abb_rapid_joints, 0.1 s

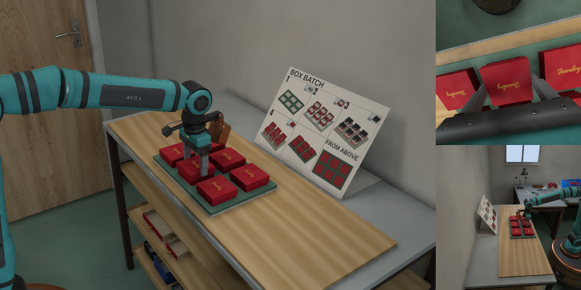R joints -12 3 104 0 73 -2, 661 125 70, -1 0 -100, -24 97 0, 88. Camera 348 -932 780, 30 81 -50, 94 -34 0
MoveAbsJ [-11.8,2.7,104.2,-0.1,73.3,-1.9], vmax, fine, tool0;
g_MoveTo 88.0;

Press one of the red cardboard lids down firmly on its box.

MoveAbsJ [-11.8,2.9,104.9,-0.1,72.4,-1.8], vmax, fine, tool0;
g_MoveTo 86.8;
